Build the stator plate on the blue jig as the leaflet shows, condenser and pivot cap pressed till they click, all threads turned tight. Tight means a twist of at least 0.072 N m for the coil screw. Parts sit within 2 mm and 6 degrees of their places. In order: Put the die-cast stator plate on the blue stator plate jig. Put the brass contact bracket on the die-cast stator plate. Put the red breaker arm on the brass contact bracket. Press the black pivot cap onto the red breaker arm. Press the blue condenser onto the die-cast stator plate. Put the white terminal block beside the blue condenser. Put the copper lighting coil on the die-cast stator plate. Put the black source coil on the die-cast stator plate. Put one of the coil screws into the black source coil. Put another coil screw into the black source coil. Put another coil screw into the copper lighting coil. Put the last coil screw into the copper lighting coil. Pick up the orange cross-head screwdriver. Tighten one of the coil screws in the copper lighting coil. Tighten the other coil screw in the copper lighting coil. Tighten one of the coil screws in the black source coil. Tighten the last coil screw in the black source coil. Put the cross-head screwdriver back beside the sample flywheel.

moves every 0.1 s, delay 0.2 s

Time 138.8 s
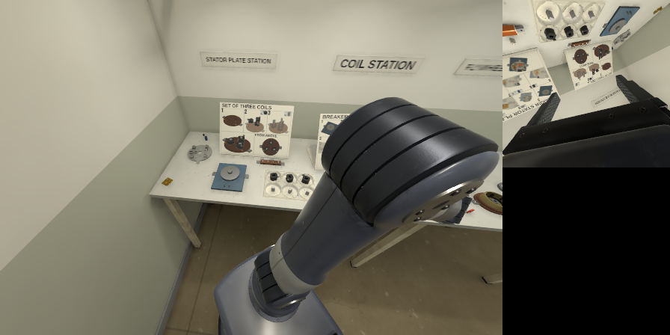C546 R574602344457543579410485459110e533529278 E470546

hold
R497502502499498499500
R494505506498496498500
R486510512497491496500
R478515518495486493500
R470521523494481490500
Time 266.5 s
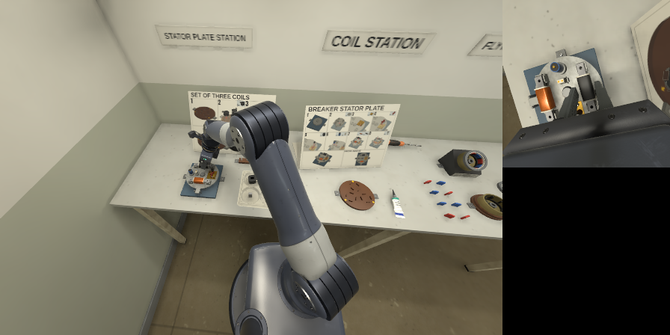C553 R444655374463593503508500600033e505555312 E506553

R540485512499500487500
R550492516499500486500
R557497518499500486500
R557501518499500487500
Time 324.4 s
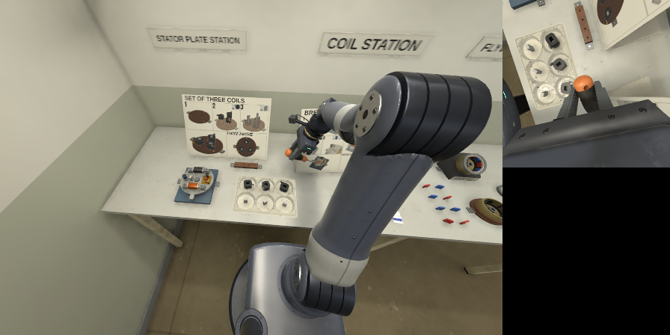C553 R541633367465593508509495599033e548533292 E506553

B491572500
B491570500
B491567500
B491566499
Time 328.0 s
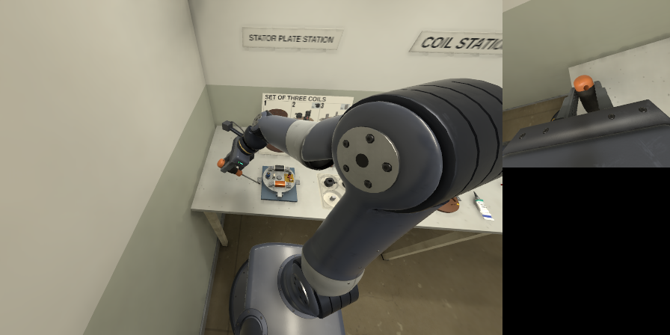C553 R472623342438579504506500600033e534528276 E506553

R499528499
R502527499
R504523500
R506518499
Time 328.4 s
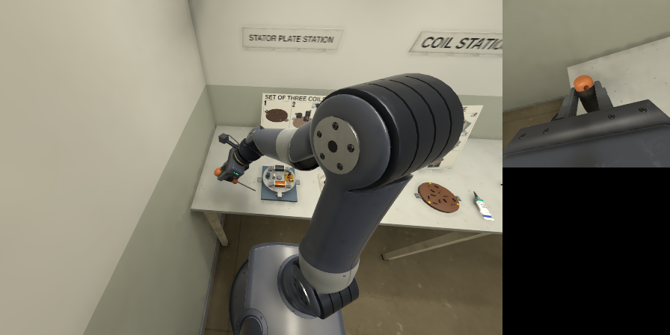C553 R470635341438578504506500600033e530530283 E506553

R509512499
R512505499
R513501498
R514498498500500498500
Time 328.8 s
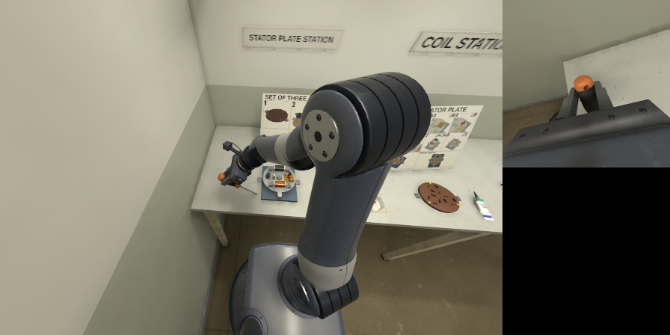C553 R474641341438578504506500600033e530532287 E506553

R515495499500500496500
R517491499500500492500
R521488498499500488500
R526484498499499484500
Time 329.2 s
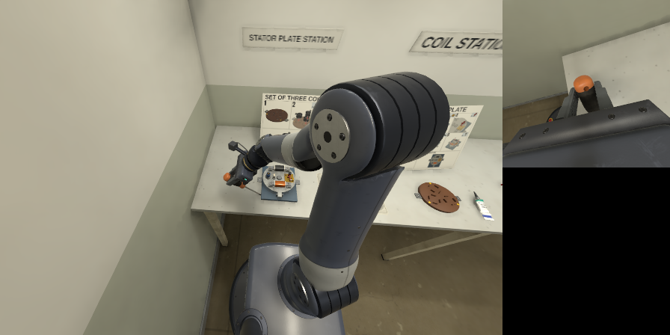C553 R480639341442581504506500600033e532530284 E506553

R531483498499499480500
R533484498499500479500
R534486498499500480500
R534489498499500480500
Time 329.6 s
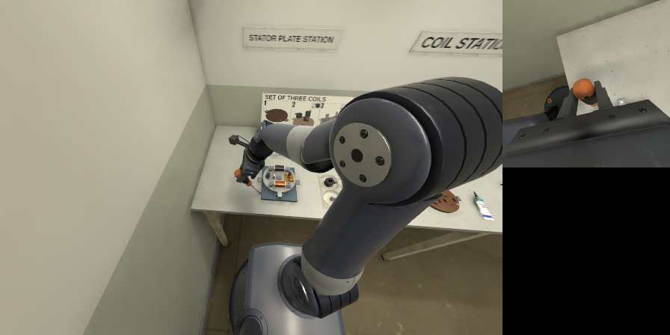C553 R492632340465594502506500600032e535528275 E506553

R534491498499500481500
R529494498499500483500
R524496498499499486500
R517497498499499490500
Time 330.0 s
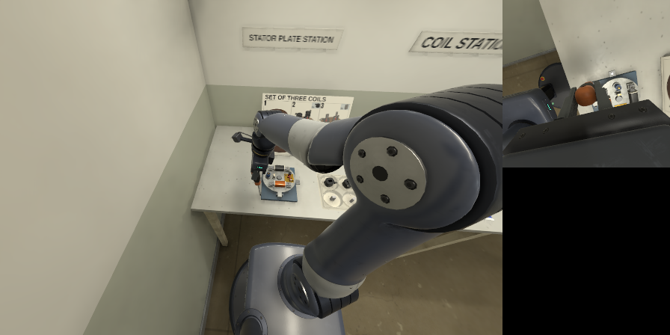C553 R506629339490600501506499600032e536527271 E506553

R511498499499500493500
hold
R503500499
R502500499500500498500
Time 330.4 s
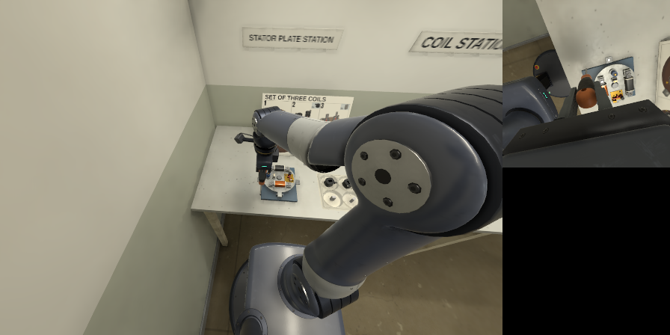C553 R510628339499600500506500600031e536527271 E506553

hold
hold
R500498499
R498496499
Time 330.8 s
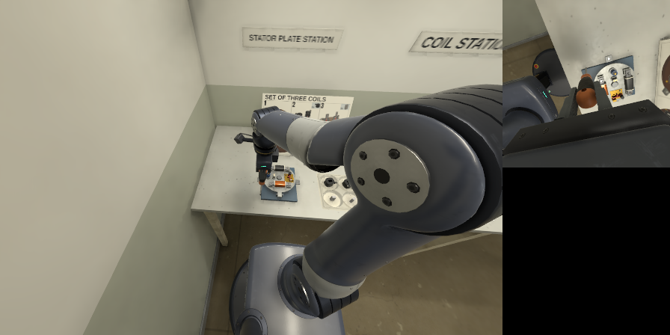C553 R510628339500600501506499600031e536527271 E506553

R495493500
R491490500
R490488500
R491488500500500501500
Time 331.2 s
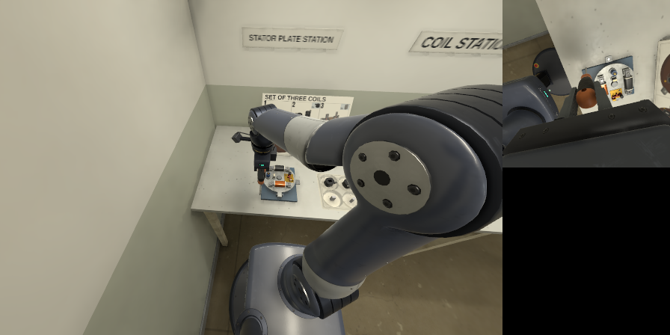C553 R508625339501600500506500600031e535527270 E506553

R493491501
R496495500
hold
R500499500500500501500
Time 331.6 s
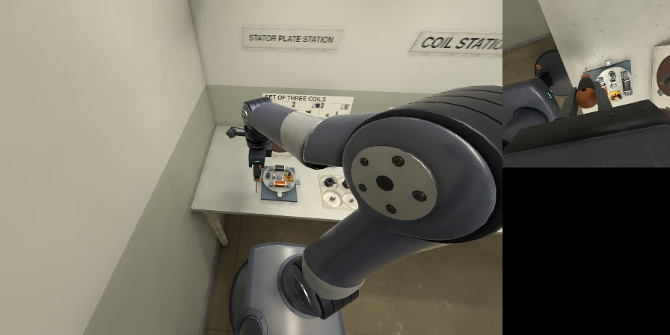C553 R505622339501600500506500600031e535527270 E506553

hold
hold
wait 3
R501496499
R501492499
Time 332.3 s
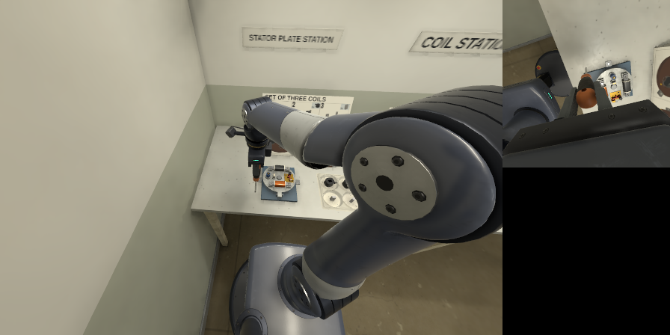C553 R504622340500600500506500600031e535527270 E506553

R501485500
R501480500500499500500
R503477501500495500500
R505478502500489500500
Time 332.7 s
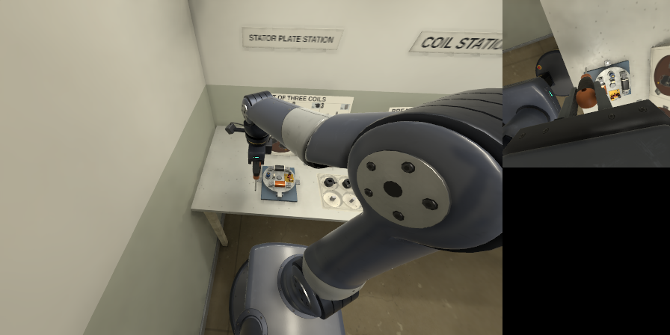C553 R504616339500600500505500600031e536527268 E506553

R509485504500478500500
R513492506500467501500
R518498509500457501500
R521502510500451500500
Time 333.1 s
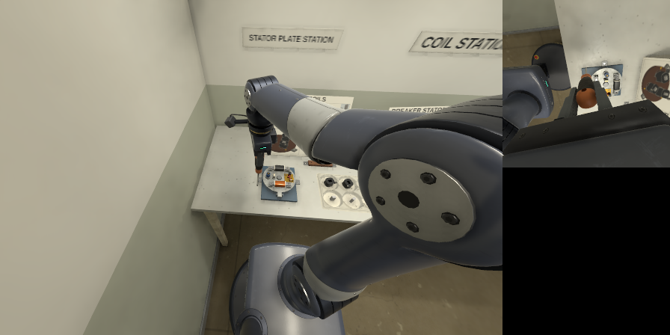C553 R509609342499600500466500594031e538526266 E506553

R521504510501449500500
R521505510501449500500
R519504509500453500500
R516503507500460500500
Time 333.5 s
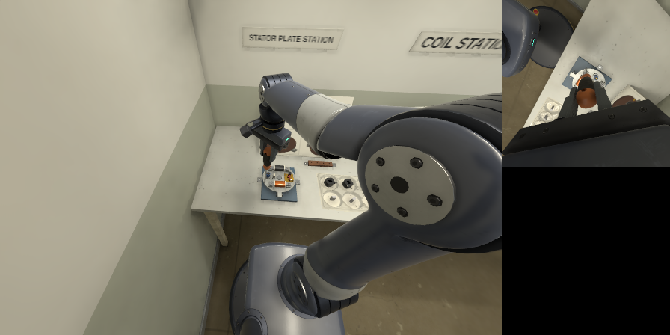C553 R518611346500600500411500545031e538527269 E506553

R512502505500471500500
R508501503500482500500
R503500501500492500500
hold
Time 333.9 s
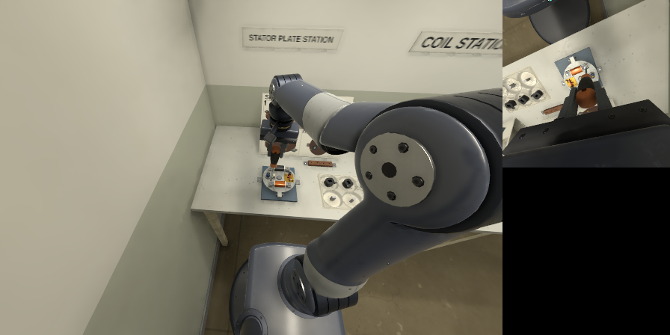C553 R522612348500600499401500511031e538527271 E506553

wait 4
R501499500
R502500500
R502501501
R502502501
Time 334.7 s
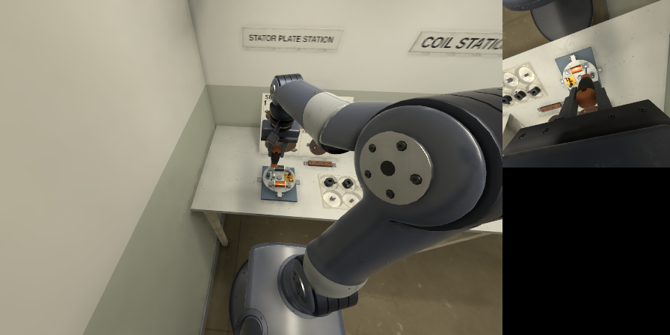C553 R522612349500600499400500509031e538527271 E506553

R502503500
R501504499
R501505499
R500506498
